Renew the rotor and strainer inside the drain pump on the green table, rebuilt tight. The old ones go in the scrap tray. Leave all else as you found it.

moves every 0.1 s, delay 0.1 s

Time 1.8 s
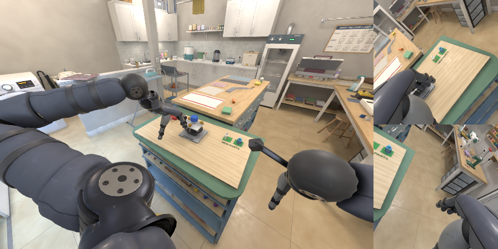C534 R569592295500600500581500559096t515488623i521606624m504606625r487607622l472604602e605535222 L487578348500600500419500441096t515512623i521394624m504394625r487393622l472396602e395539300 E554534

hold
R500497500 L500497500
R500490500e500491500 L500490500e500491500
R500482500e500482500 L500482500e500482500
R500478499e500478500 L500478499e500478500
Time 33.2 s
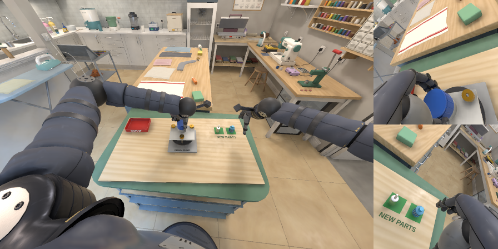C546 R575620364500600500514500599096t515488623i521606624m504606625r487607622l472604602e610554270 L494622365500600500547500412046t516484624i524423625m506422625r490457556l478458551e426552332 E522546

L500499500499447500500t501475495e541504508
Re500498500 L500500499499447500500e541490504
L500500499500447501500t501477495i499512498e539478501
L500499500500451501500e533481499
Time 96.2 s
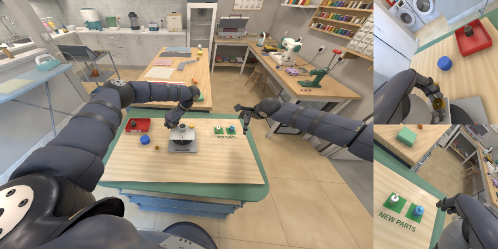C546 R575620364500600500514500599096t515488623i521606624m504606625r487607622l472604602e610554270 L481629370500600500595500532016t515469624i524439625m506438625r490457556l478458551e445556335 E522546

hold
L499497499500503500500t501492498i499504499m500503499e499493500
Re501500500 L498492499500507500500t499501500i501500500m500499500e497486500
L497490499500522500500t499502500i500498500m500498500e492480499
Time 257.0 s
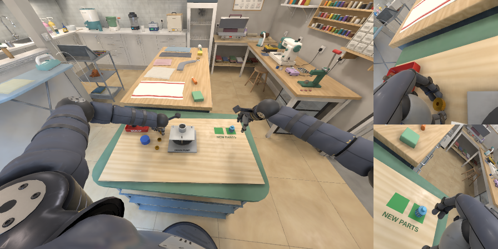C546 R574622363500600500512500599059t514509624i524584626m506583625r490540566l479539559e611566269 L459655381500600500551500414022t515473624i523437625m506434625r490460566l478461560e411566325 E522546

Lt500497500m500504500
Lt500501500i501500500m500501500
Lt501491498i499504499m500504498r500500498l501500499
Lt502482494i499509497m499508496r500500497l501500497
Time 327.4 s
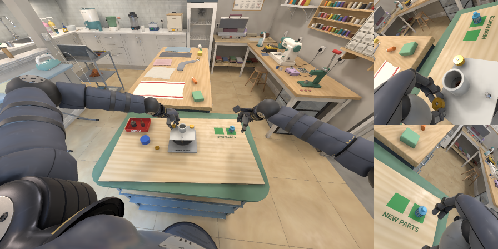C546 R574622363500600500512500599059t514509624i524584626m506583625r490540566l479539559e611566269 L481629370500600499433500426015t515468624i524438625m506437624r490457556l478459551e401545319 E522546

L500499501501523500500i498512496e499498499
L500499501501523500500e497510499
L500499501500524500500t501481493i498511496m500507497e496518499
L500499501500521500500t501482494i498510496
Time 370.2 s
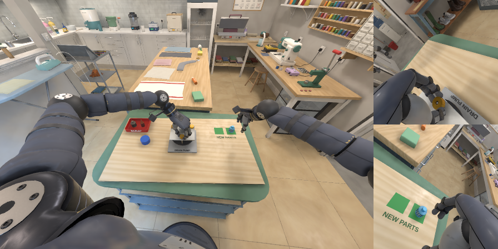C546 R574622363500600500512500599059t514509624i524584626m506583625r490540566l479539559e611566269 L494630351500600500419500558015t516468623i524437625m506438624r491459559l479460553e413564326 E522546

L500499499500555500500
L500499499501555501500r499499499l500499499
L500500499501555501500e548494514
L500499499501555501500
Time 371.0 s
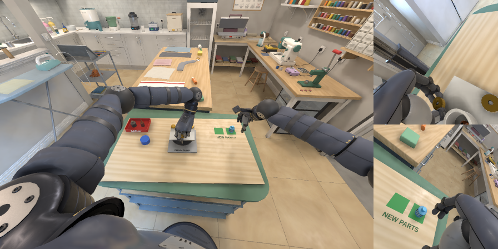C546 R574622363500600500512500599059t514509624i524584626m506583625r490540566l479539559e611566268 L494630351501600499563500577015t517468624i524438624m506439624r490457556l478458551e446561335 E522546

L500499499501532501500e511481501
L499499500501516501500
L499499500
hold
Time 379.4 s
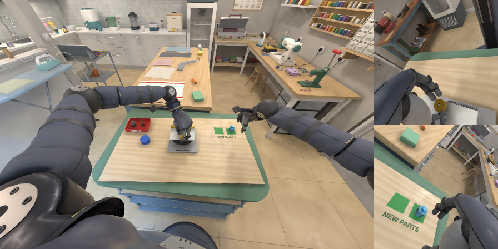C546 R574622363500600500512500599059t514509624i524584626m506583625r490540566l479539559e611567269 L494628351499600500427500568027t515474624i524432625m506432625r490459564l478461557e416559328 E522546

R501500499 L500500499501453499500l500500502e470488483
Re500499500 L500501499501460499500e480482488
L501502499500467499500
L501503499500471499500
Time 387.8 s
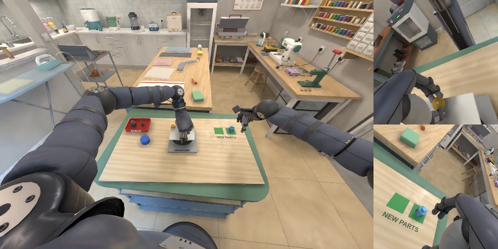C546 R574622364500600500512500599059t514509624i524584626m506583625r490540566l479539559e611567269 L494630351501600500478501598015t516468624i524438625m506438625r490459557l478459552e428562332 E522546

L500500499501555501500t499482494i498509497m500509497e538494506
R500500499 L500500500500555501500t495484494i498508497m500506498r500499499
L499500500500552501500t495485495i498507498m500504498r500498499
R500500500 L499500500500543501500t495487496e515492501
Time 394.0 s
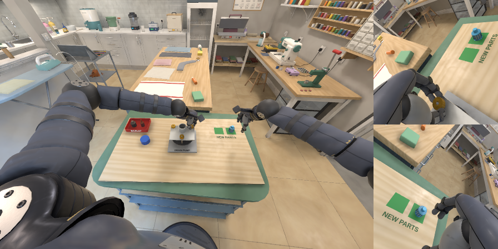C546 R574622363500600500512500599059t514509624i524584626m506583625r490540566l479539559e611567269 L507630369500600500444500417016t516468623i524436625m506437624r490460564l479461557e419554330 E522546

L500499500499527500500t501478492i498512496m500510496r500500497l501499498e497486498
L500499500500527500500m500509497l501499498
L501499500500527500500t499480492r500500497l501499498
L500499500500527500500r500500497l500500498
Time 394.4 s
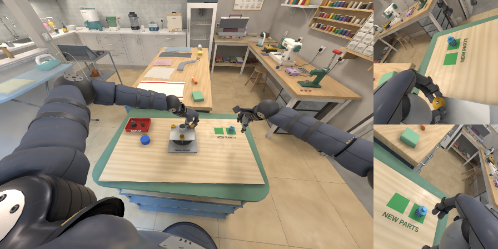C546 R574622363500600500512500599059t514509624i524584626m506583625r490540566l479539559e611567269 L507630369500600500416499446014t519467623i523436625m505439624r490460561l479460555e418549329 E522546

L501499499500527500500e498516500
L501499499500527500500t493480492m501506497r500499497l500500498e496528498
L500499499500528499500t491480492l500499498e498534498
L500499499500534499500t489480492e507535500
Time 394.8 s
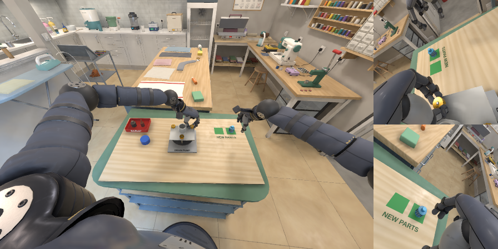C546 R574622363500600500512500599059t514509624i524584626m506583625r490540566l479539559e611567268 L507630370499600500401499483012t525465623i523436625m505441624r490459558l479459553e418559329 E522546

L500499498500542499500t485482493m501504498r499499499l500499498
L499500500501547498500t485484493i499509497m501506497
L499500502500549499500
R499501502 L500500505500549500500t485485493i500504499m500510496r500498499
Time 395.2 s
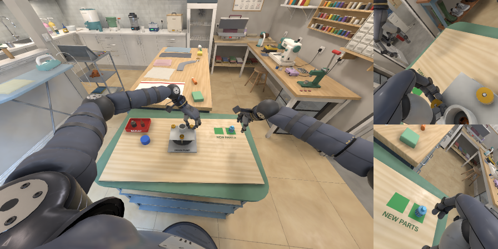C546 R574622364500600501512499599059t514509624i524584626m506583625r490540566l479539559e611567269 L507630369500600499412500548007t522461622i522443623m506437624r490458557l478458551e431569333 E522546

R500501502 L501499506501548500500t496483493i500505499m500512496e555497509
R502501501 L503499505501543500500
L505498505501535500500t495488495i499504499
L504498504501522501500t493494498e533494500
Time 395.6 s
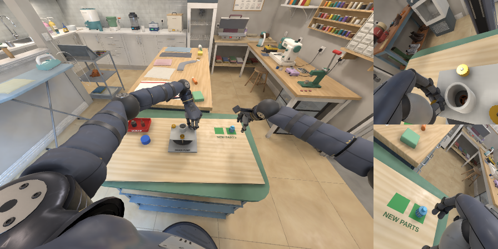C546 R574621364500600500512500599059t514509624i524584626m506583625r490540566l479539559e611566269 L507630369501600499458501591000t527451618i523444623m507439624r490457556l478458551e451569335 E522546

Lt490501502i500502500m499506498e517493501
Lt489506503i500500501m499504499
Lt489508504i501499501m500502500
Rt501502500i500499500m500498500 Lt491510504i500498501
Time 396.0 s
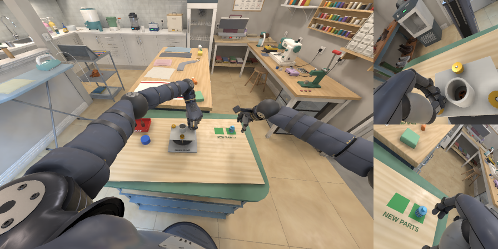C546 R574622364500600500512500599059t514509624i524584626m506583625r490540566l479539559e612567269 L507630369501600499465501593000t527451619i523444624m506440625r490457556l478458551e455568335 E522546

R502506507t501510500i500491500m500490500 L502499504501501501500t490515505i501494501m500497500r500501501l500500501
R502513517t500512500i500489500m500488500 L502499505502502501500t488527506i501483502m500486501r500502503l501502503
R501520526t500511500i500488500m500488500 L502500505502502501500t488538505i501474501m500478501r500502508l501502505
R501524532t500508500i500494500m500495500 L501500506501502500500t488541504i500476500m500477500r500501505l501502507
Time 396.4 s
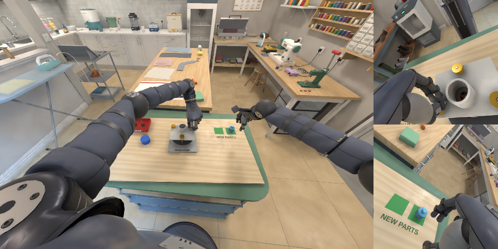C545 R574626370500600500512500599037t515520625i524573626m506572626r490540566l479539559e606569274 L507629369500600499467501594015t528457621i524427626m506428626r490459559l479460553e455567336 E522546

R502527535t500503500i500495500m500497500 L501494508t485545502
R502527535500499500500t500503500 L500484505t491524498r500500502l500500504
R501521529t500503499i500496499m500496499 L493476501501492501500t498505500l500500502
R499515520t500502500i500499500m500499500 L485475497501481501500t501496501m500499500r500500502
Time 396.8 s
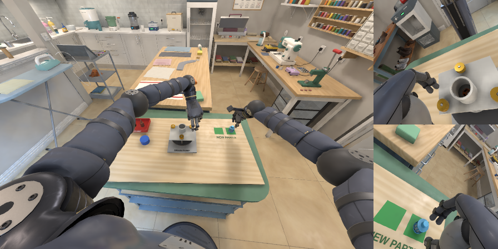C546 R574637383499600499511501599029t515525624i524568626m506568625r490540566l479539559e589574281 L506623369500600500463501593072t513500623i524413626m506413625r490459564l479461559e451564334 E522546

R498508511 L475480496501469500500r500500502
Ri500501500 L468488497500458500500e425492489
R501500502 L466495498499452500500r500501501e424494481
L466499498499451500500r500501501e428496473
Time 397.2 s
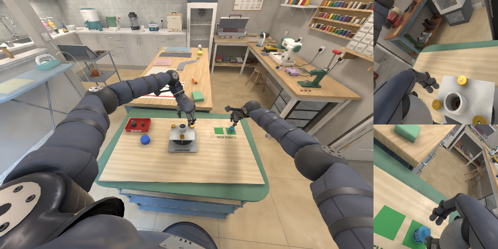C546 R575640386500600500511500599027t515526625i524568625m506568625r490540566l479539559e584575284 L494617369499600500418499557067t515495625i524413626m506413625r490459566l479461560e422561330 E522546

L466501497500451499500e434494468
L466504496500451499500e441491465
L467505496500453500500
L470506497500455500500
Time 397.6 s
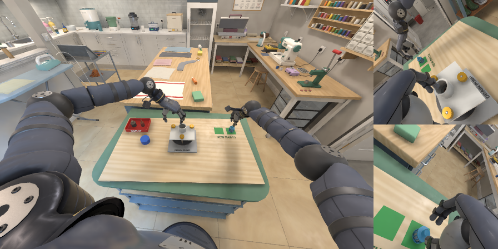C546 R575638387500600500511500599028t515526625i524568625m506568625r490540566l479539559e585575285 L479618368499600500401499488067t515494625i524413626m506413625r490460566l479461560e397557316 E522546

L472507498500457499500
R501501499 L473508498500459499500
L473509498499460500500
L473510498499460500500
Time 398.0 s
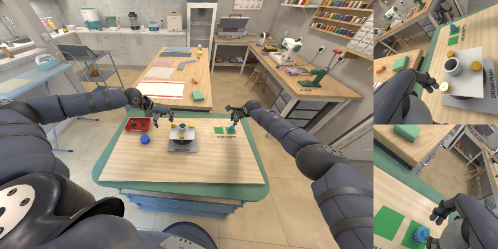C546 R575638386500600500511500599028t515526625i524568625m506568625r490540566l479539559e585575284 L467621367500600500427500432067t515494625i524413626m506413625r490460566l479461560e385556305 E522546

L472511498500459500500
L470513498500456500500
L468515498500453500500
L467518499500451501500
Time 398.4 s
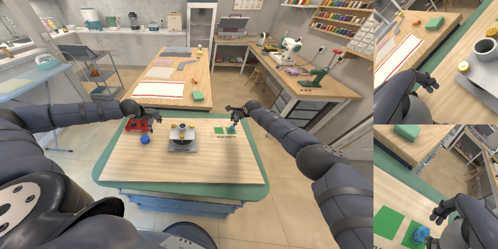C546 R575639386500600500511500599028t515526625i524568625m506568625r490540566l479539559e585575284 L455626366501600499475499403067t515494625i524413626m506413625r490460566l479461560e382557301 E522546

L466522499500450501500
L468526499500453501500
L471528499500458501500
L479528498500468501500
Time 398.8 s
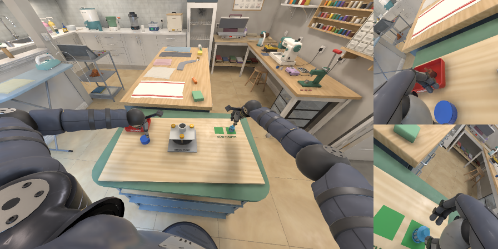C546 R575639386500600500512500599028t515526625i524568625m506568625r490540566l479539559e585575284 L439638365501600500551500414067t515494625i524413626m506413625r490460566l479461560e386562305 E522546

L488525498500481501500
L494517499500492500500
L498508500499497500500
hold
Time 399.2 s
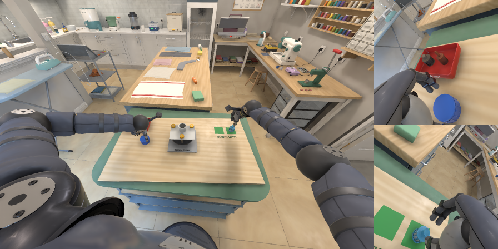C546 R575639386500600500512500599028t515526625i524568625m506568625r490540566l479539559e585575284 L436646365500600500566500425067t515494625i524413626m506413625r490460566l479461560e389565308 E522546

hold
hold
hold
R501509500
R502519500500501500500
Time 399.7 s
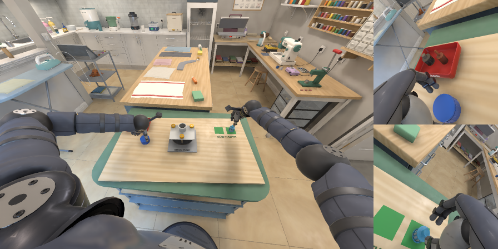C546 R575639386500600500511500599028t515526625i524568625m506568625r490540566l479539559e585575284 L436646365500600500566500425067t515494625i524413626m506413625r490460566l479461560e389565308 E522546

R502520499
R501514499
R500507500
R500502500
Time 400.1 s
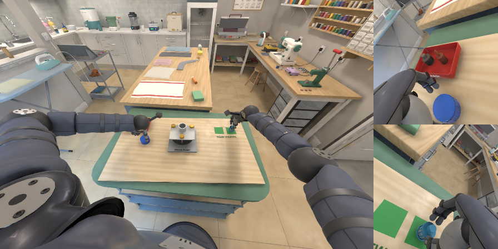C546 R575647386500600500512500599028t515526625i524568625m506568625r490540566l479539559e581578285 L436646365500600500566500425067t515494625i524413626m506413625r490460566l479461560e389565308 E522546

hold
hold
Rt500505500i500496500m500495500
Rt500506500i500495500
Ri500495500m500495500
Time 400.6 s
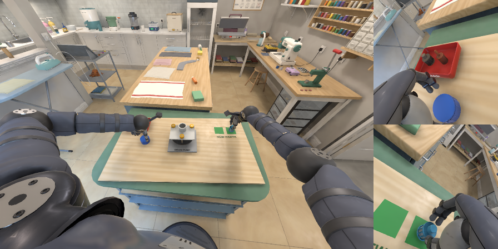C546 R575647386500600500512500599021t515529625i524565625m506565626r490540566l479539559e581579285 L436646365500600500566500425067t515494625i524413626m506413625r490460566l479461560e389565308 E522546

Rt500505500i500495500m500494500
Rt500505500i500495500m500495500
Rt500505500i500495500m500494500
Rt500501500i500499500m500499500
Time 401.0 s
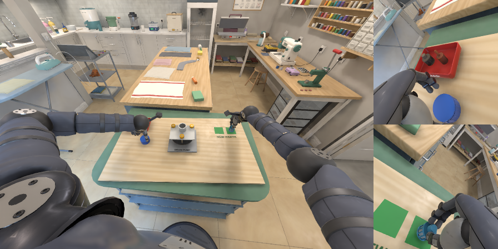C546 R575647386500600500512500599011t515534625i524560626m506559626r490540566l479539559e581579285 L436646365500600500566500425067t515494625i524413626m506413625r490460566l479461560e389565308 E522546

Rt500507498i499498499m500497498r500500499
Rt501514495i499495498m500494497r500500497l500500497
Rt501517493i499493497m499492495
R500498500t501515494m499492496r500500497
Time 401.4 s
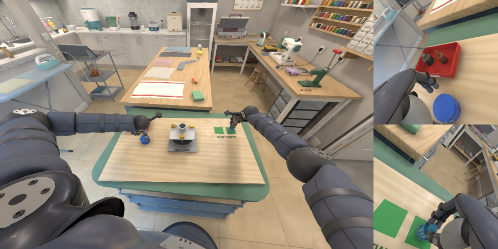C546 R575647386500600500512500599008t516536624i524559625m507559625r490540564l479539558e581579285 L436646365500600500566500425067t515494625i524413626m506413625r490460566l479461560e389565308 E522546

R498490499t501515495i498492498m499490496r500500497l501501498
R494481498500499500500l501501498
R483475496500497500500r500500497l501501498
R471473492500495500500i499493497m500491496r500500497l500500498
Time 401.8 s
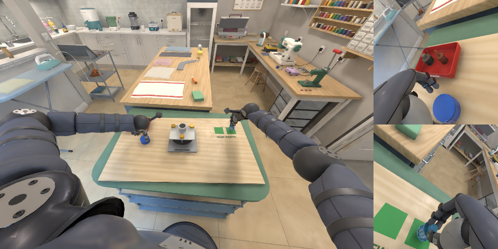C546 R572640385500600500510500599007t515536624i523558625m506558625r490540561l479540555e585575284 L436646365500600500566500425067t515494625i524413626m506413625r490460566l479461560e389565308 E522546

R462473490500493500500
R458475488500493500500t501516494r500501497l500500498
R456476488500493500500
R456478488499492500500
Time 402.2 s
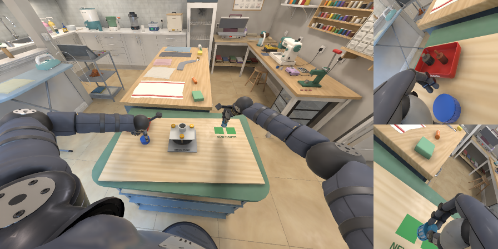C546 R556630381500600501501499600007t515536624i524558625m506558625r490541558l479540553e589571283 L436646365500600500566500425067t515494625i524413626m506413625r490460566l479461560e389565308 E522546

R455480488499492500500r499501499l500501499
R455481488500492500500
R454481488500492500500
R454481488499492500500r500502499
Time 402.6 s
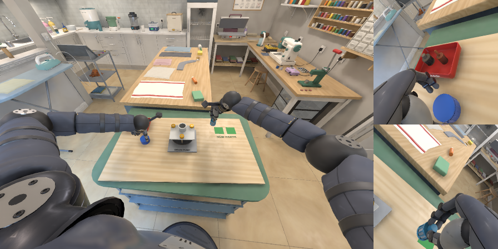C546 R534620376500600500488500599007t516536624i524558625m506558625r490542556l478541551e585565286 L436646365500600500566500425067t515494625i524413626m506413625r490460566l479461560e389565308 E522546

R454482488499492501500
R454484488500492501500
R454485488500491500500
R454485487500491500500
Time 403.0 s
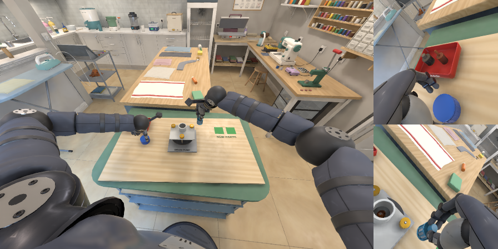C546 R516613371500600500477500597007t516536624i524558625m506558625r490543556l478541551e579562289 L436646365500600500566500425067t515494625i524413626m506413625r490460566l479461560e389565308 E522546

R454488487500492500500
R458492489500493500500
R470500492500495501500
R483506495500497501500
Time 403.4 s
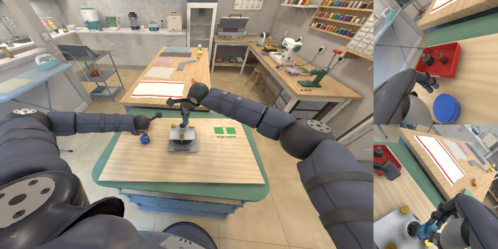C546 R496609366500600500465500594007t516536624i524558625m506558625r490543556l478541551e568560292 L436646365500600500566500425067t515494625i524413626m506413625r490460566l479461560e389565308 E522546

R493506498
hold
hold
hold
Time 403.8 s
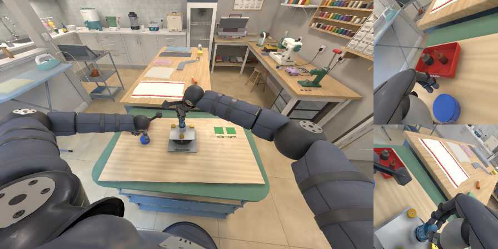C546 R494611365500600500464500593007t516536624i524558625m506558625r490543556l478541551e566560292 L436646365500600500566500425067t515494625i524413626m506413625r490460566l479461560e389565308 E522546

R500504499502500499500t500515495
R501508499504499499500
R501509499503499499500
R501507500
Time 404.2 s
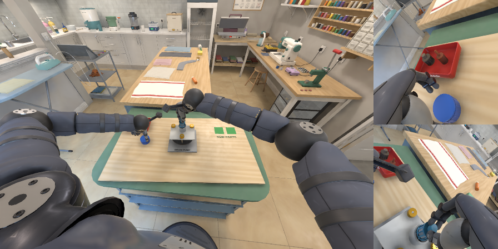C546 R494613365501600504464497593007t515536624i524558625m506558625r490543556l478541551e567562292 L436646365500600500566500425067t515494625i524413626m506413625r490460566l479461560e389565308 E522546

hold
hold
hold
R500500499
R500501499
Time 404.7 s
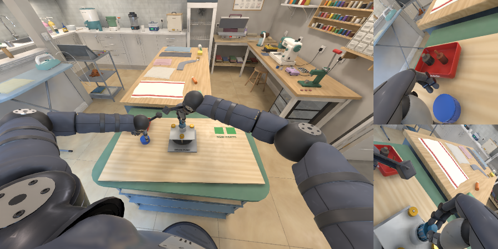C546 R494614365501600504463497593007t515536624i524558625m506558625r490543556l478541551e567562292 L436646365500600500566500425067t515494625i524413626m506413625r490460566l479461560e389565308 E522546

R500505500
R500509500
R500511500
R501511500
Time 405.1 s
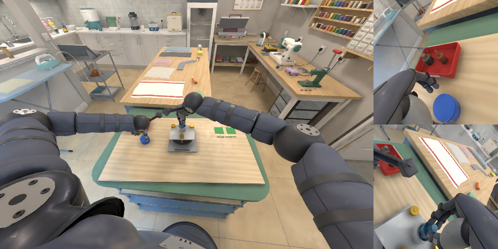C546 R494617365501600504463497593007t515536624i524558625m506558625r490543556l478541551e567564291 L436646365500600500566500425067t515494625i524413626m506413625r490460566l479461560e389565308 E522546

R501509499
R500507499e498509499
R500504500e499506499 Le499502498
hold
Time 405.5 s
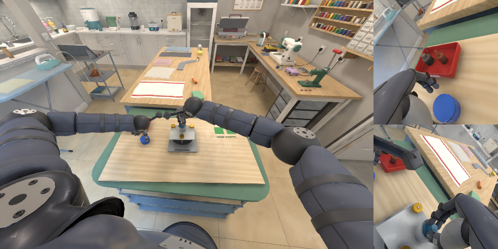C546 R494622365501600504463497593007t515536624i524558625m506558625r490543556l478541551e566567291 L436646365500600500566500425067t515494625i524413626m506413625r490460566l479461560e389566308 E522546

L499500499
hold
L500501501
Rt500516494i499495498 L501510500
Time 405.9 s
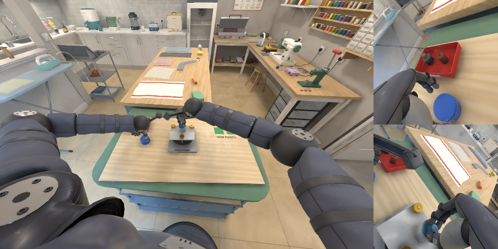C546 R494622365501600504463497593007t515536624i524558625m506558625r490543556l478541551e566567291 L436646365500600500566500425067t515494625i524413626m506413625r490460566l479461560e389566308 E522546

L501519500
L501519500
L500515500
L500508500
